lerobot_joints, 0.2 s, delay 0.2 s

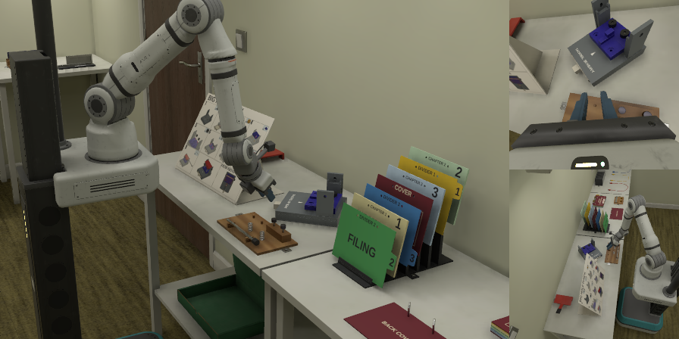R joints 51 44 126 87 40 30, 441 -243 106, 56 32 -76, 32 -93 -16, 24. Torso joints 602. Base. Camera -389 -1879 850, 41 85 -34, 90 -43 0
{"j1.pos": 50.8, "j2.pos": 43.7, "j3.pos": 126.2, "j4.pos": 87.3, "j5.pos": 39.5, "j6.pos": 29.6, "grip.pos": 22, "t1.pos": 601.7, "forward.pos": 0.0, "left.pos": 0.0, "turn_left.pos": 0.0}

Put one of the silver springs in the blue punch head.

{"j1.pos": 55.9, "j2.pos": 46.7, "j3.pos": 134.5, "j4.pos": 109.7, "j5.pos": 38.5, "j6.pos": -1.9, "grip.pos": 22, "t1.pos": 601.7, "forward.pos": 0.1, "left.pos": 0.0, "turn_left.pos": 0.0}
